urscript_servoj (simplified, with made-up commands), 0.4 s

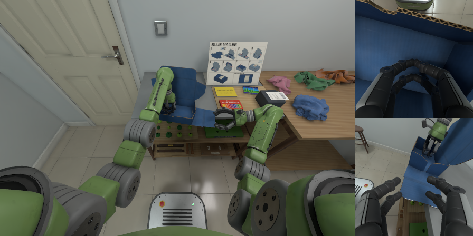R joints 32 5 47 56 137 -156 53, 521 -226 912, 18 88 -43, 94 -2 35, 54, tips 18 -35 146, 18 35 147, -18 35 147, -18 -35 147. L joints -13 32 51 24 53 -135 -24, 623 58 876, -1 -4 -100, -3 100 -4, 0, tips 18 5 145, 18 -4 145, -18 -5 145, -18 4 144. Torso joints 619. Base. Camera 103 -1 1459, 62 1 -79, 1 -100 0
right: servoj([0.5603, 0.0817, 0.8217, 0.9788, 2.3881, -2.7309, 0.9219])
right: rq_move(146)
right: set_thumb([0.018, -0.035, 0.146])
right: set_index([0.018, 0.035, 0.147])
right: set_middle([-0.018, 0.035, 0.147])
right: set_ring([-0.018, -0.035, 0.147])
left: servoj([-0.2297, 0.5532, 0.8831, 0.4162, 0.9281, -2.3574, -0.4180])
left: rq_move(255)
left: set_thumb([0.018, 0.005, 0.145])
left: set_index([0.018, -0.004, 0.145])
left: set_middle([-0.018, -0.005, 0.145])
left: set_ring([-0.018, 0.004, 0.144])
set_torso([0.619])
set_base([0.000, 0.000, 0.0000])

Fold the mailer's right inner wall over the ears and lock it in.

right: servoj([0.5969, -0.0226, 0.7491, 1.2315, 2.3194, -2.6642, 0.4893])
right: rq_move(145)
left: servoj([-0.2284, 0.5605, 0.8417, 0.4160, 0.9131, -2.3298, -0.4330])
left: set_thumb([0.018, -0.016, 0.132])
left: set_index([0.018, 0.028, 0.124])
left: set_middle([-0.018, 0.027, 0.125])
left: set_ring([-0.018, -0.026, 0.125])
set_torso([0.618])
set_base([0.000, 0.000, -0.0004])
